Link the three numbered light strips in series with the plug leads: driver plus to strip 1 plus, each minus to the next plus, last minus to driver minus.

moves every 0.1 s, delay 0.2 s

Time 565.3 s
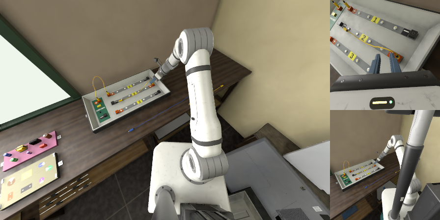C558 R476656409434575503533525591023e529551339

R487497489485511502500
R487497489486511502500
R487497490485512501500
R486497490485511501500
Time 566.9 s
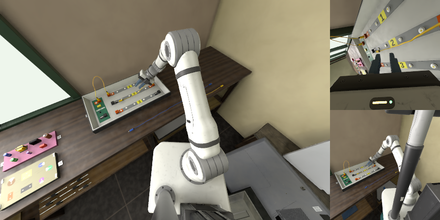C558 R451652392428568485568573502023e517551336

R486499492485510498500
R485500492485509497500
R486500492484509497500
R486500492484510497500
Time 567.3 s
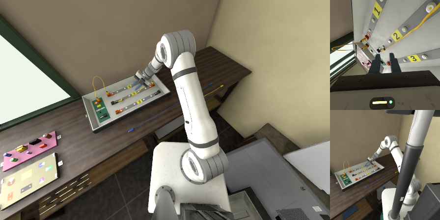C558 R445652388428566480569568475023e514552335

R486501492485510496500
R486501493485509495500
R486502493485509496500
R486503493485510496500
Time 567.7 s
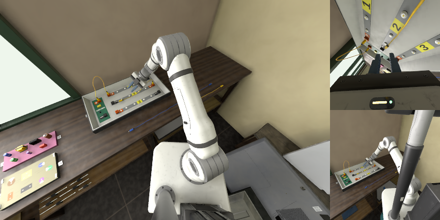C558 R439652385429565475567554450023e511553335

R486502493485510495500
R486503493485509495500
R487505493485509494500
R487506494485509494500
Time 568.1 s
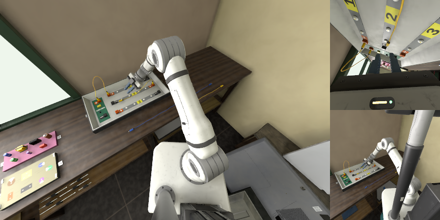C558 R434653382429564471563538432023e507556336

R488507494485509494500
R489509494486509494500
R491510496488508495500
R493510497491506496500
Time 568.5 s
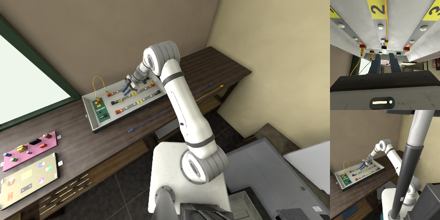C558 R427657379431563465554512416023e503560336

R496507499495503498500
R499502499
hold
hold
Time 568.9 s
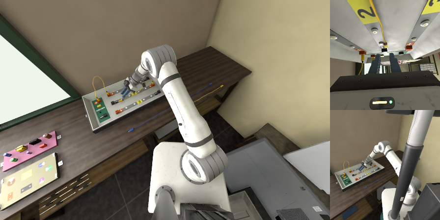C558 R425660378432563463548500412023e500564338

R496503496
R491507492
R488513489
R489517489
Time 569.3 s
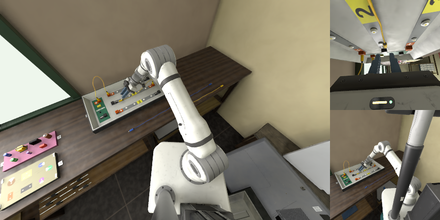C558 R423661377431562463548500412023e500564338

R494516489500499499500
R500514489
R504509490
R504505492
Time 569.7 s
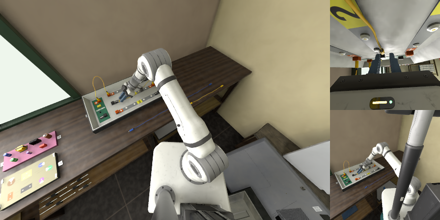C558 R420668372432563462549500413023e496567337

R502501495
hold
hold
hold
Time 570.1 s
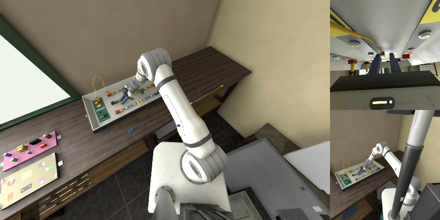C558 R421670369432563462549500413023e496566337

hold
hold
R500501500
R500502500500500500477
hold
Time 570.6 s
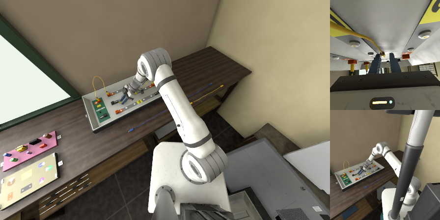C558 R421670369432563462549500413023e496566337

hold
hold
hold
hold
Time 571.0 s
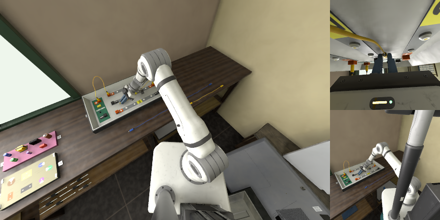C558 R421670369432563462549500413011e496567337

R501491502503500500500
R504481506506500499500
R507475510511500498500
R509474513516499497500
R511475516518498496500
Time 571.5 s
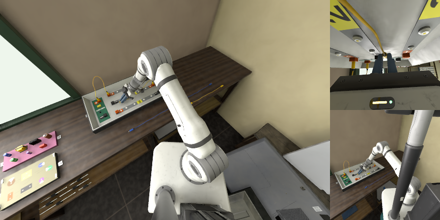C559 R422668370432564464549502413011e497563335

R513478519519498495500
R514482522519499494500
R515485523518498494500
R516488524517497493500
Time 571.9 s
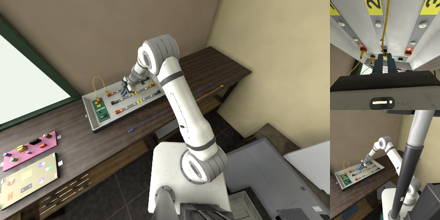C558 R427656377437575482551523417011e501551328

R517491525517497492500
R517492526517497491500
R517494526517497491500
R517496526516497490500
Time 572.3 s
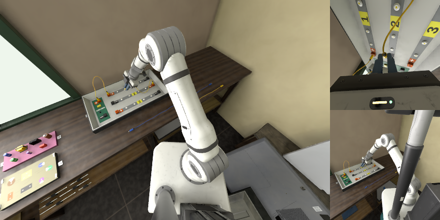C558 R434650388445584501557538427011e505545324

R517497526516497489500
R517498526515496489500
R518500526514496488500
R518501527514496487500
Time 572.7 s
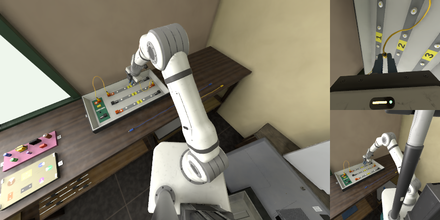C558 R440649398456588518566545439011e506543323

R517502526513496486500
R517502526512496486500
R518502527512496485500
R518504527511496484500
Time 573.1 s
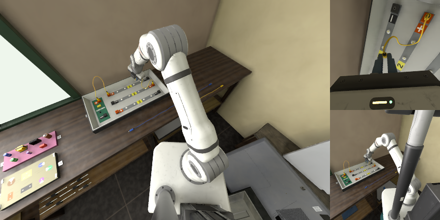C558 R449649411473589536579542455011e505545324

R518505526510497483500
R518507526509497483500
R518509525508497483500
R517513524507497482500
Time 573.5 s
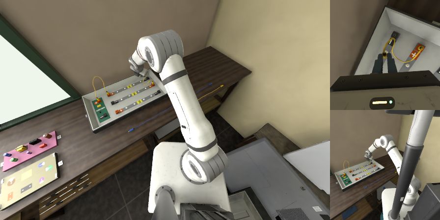C558 R457650423491586550589529466011e503549328

R514516521506497482500
R509517514504498486500
R505515507503499491500
R503508503502500495500
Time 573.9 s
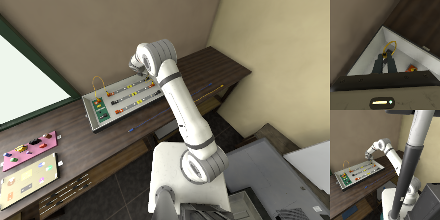C558 R463655433508581558595511471011e499559333

hold
hold
hold
R500501500
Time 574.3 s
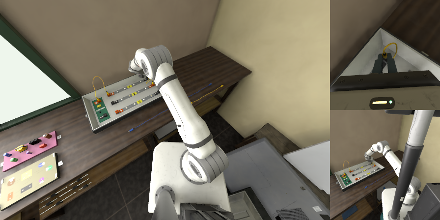C558 R465660436518577561596500473011e497563335

R501504500
R501507500
R501508500
R500509500
R500510500
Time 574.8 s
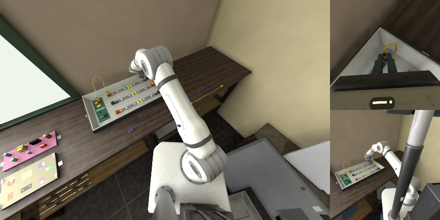C558 R465661436517577561596500473011e496564335

R500512500
R500514500
R500516500
hold
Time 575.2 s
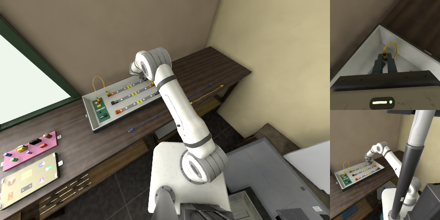C558 R465664436518577562596500472011e496566337

hold
hold
R500505500
R500500500
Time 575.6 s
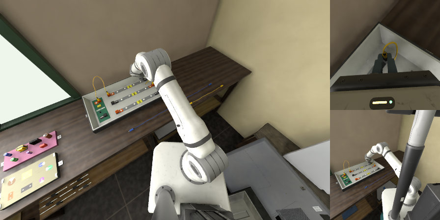C558 R465666436518576562596500472011e495567337

R500499500
R500498500
hold
hold
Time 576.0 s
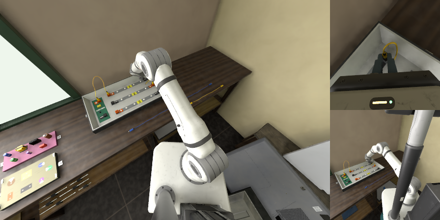C558 R465666436517577561596500473011e496566336

R500499500500500500512
hold
hold
hold
hold
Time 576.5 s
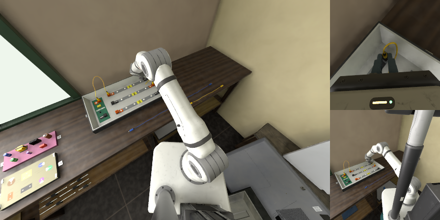C558 R465665436517578561596500473018e496566336

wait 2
R500490496
R501479492500500501500
R504469486498500506500
R507465483496501512500
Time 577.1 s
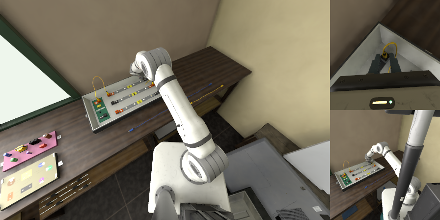C559 R466664435517578561596500473023e496565336

R513465481496502515500
R519469478495502515500
R526472476494502515500
R531475476493502516500
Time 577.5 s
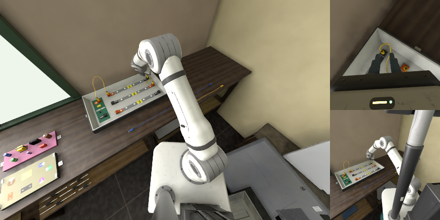C558 R468652430508581558595511472023e504550329

R535480475491503516500
R537484475490503515500
R540488474489503515500
R542490474488504515500
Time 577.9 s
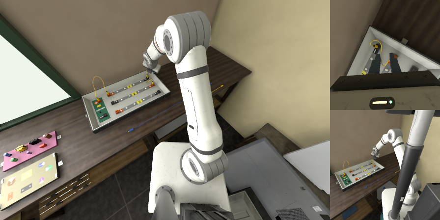C558 R480640419490586550590530467023e519535319

R543492475487504515500
R542494476486503514500
R543496476486503513500
R544498476485503511500
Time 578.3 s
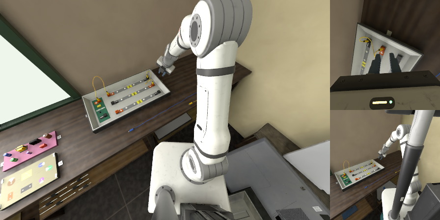C558 R498635408473589537579543456023e533528313

R544500476484503510500
R544502477483503510500
R544504477482503509500
R544506476482503507500
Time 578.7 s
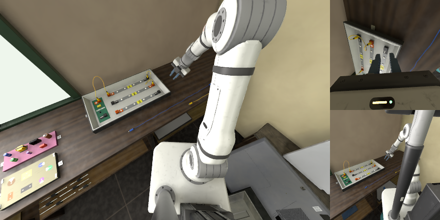C558 R519633396455588517567545441023e544526312

R543509477482503506500
R542513477481502506500
R540518478481502505500
R536522479482502504500
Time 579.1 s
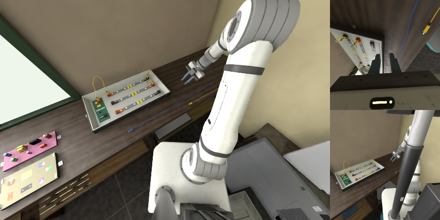C558 R538635386445584497559536427023e555530316

R530526481483501503500
R524531484484500502500
R516534489484500502500
R509533492486500501500
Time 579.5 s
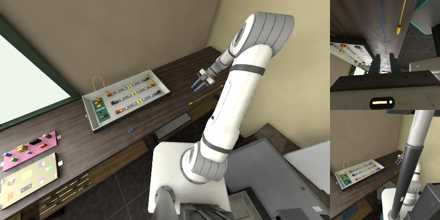C558 R554645377439576477555519418023e566539325

R503528495490500501500
R500520497493500500500
R500511499
hold
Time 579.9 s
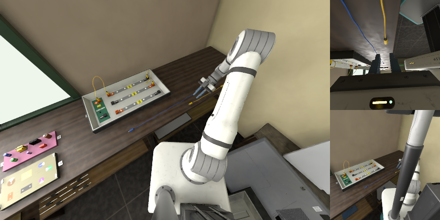C559 R559657373437569463554504416023e572552335

hold
hold
hold
R496503497
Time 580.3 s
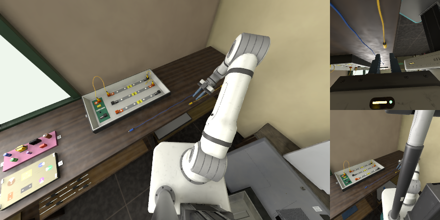C558 R559661373437567460554500416023e573554337

R492507494
R489512493
R489515493
R491516494
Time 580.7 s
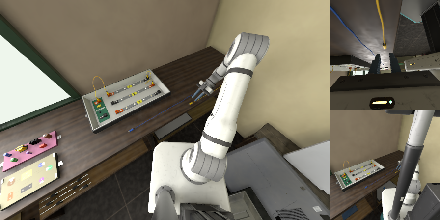C558 R557663372438567460554500416023e572554337

R494515495
R497512497
R499508499
R499504499
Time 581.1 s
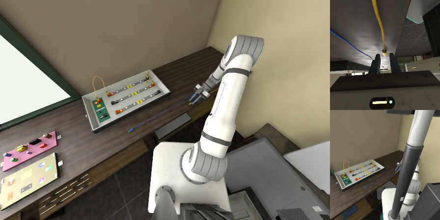C558 R553670369437567460554500416023e571557340

hold
hold
hold
R500500500500500500477
hold
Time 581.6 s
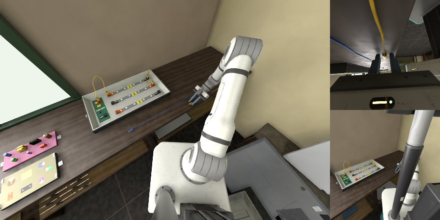C558 R553672369438567460554500416023e571558340

hold
hold
hold
hold
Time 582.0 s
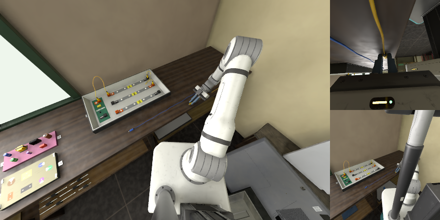C558 R553672369438567460554500416011e571558341

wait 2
R501489502
R503477505
R505464509504501501500
R506455512508501502500
R507450515510501502500
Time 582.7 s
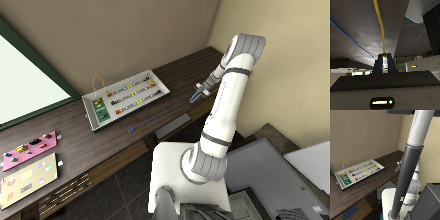C558 R554665370437567461554501416011e571555339

R508449517511501502500
R509449518512501502500
R509448518512501502500
R509448519512500501500
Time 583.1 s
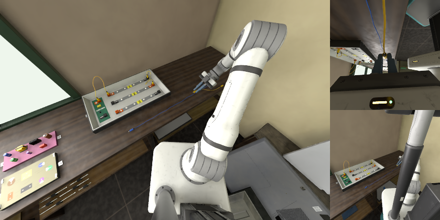C558 R557644377435571473552516416011e570543329

R508449520512500500500
R508449519512501500500
R507449519512501500500
R504450519512500500500
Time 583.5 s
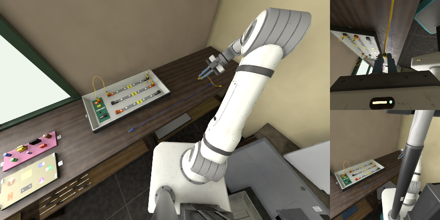C558 R561621385434574487552532420011e568535319

R499452518511500499500
R493455515510501499500
R487458512510501498500
R481464509510500498500
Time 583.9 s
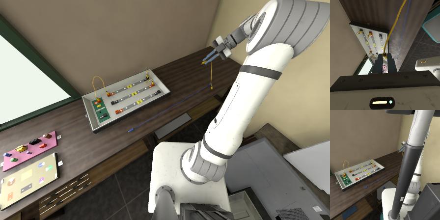C558 R562599393435576500552544427011e565529312

R475468507509500498500
R470474504508500498500
R465478502509500497500
R459483499510500497500
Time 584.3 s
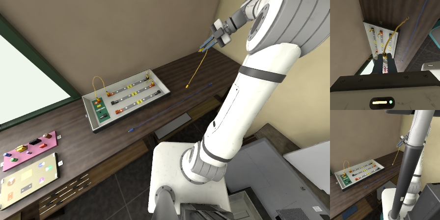C558 R553584397438577511553552433011e559524305

R454487496510500496500
R451492493510500496500
R448495492510500495500
R447498492510500494500
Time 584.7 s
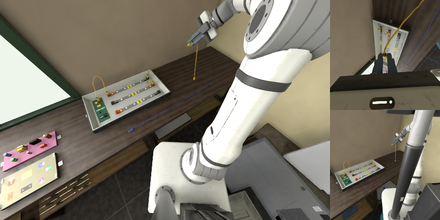C558 R534577396442578522556558442011e551519295

R447501492510499494500
R448505493510499494500
R449508493509500493500
R449512493508500492500
